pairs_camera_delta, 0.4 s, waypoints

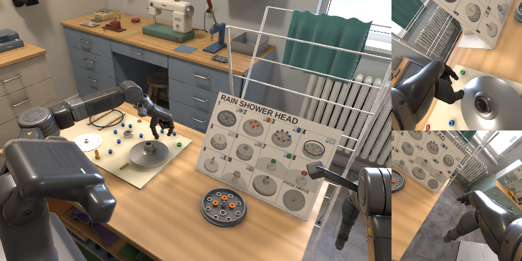R 313 191 597, -3 81 58, 55 -47 69, 96, tips 15 -12 123, 21 106 124, 4 106 125, -13 107 122, -28 104 102. L -129 15 1128, -3 81 58, -94 17 -29, 18, tips 15 -24 124, 15 -71 125, 6 -43 74, -10 -40 66, -21 -39 59. Base. Camera 748, 3 -81 -58

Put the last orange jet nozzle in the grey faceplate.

R: position x=+0 y=+0 z=+0 rotation rx=+0.0 ry=+0.1 rz=+0.2 | L: position x=-32 y=-17 z=+54 rotation rx=+0.5 ry=-6.0 rz=-4.2 grip=-1 thumb thumb_x=+0 thumb_y=+1 thumb_z=+0 index index_x=+0 index_y=+0 index_z=+0 middle middle_x=+0 middle_y=+0 middle_z=+0 ring ring_x=+0 ring_y=-1 ring_z=-1 little little_x=+0 little_y=+0 little_z=+0 | base forward=+0 left=+0 turn_left=+0.0
